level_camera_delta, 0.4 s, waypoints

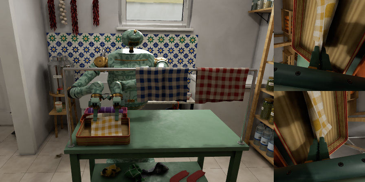R -244 515 1049, 3 79 -61, 5 -61 -79, 4. L -114 512 1054, 3 79 -62, -4 62 79, 4. Base. Camera 596, 0 30 95, 100 -2 0

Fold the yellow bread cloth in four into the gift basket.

R496524511518502502501 L505524511519499500501 B500500500
